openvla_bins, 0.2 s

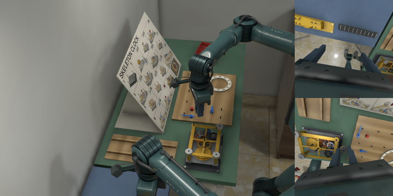R 186 44 1454, 7 73 68, -18 -66 73, 22. L 13 279 1123, 6 73 68, 22 -67 71, 110. Base. Camera 1139, -7 -73 -68

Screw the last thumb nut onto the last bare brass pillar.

116 144 122 124 78 82 0 128 128 128 128 128 128 255 128 128 128
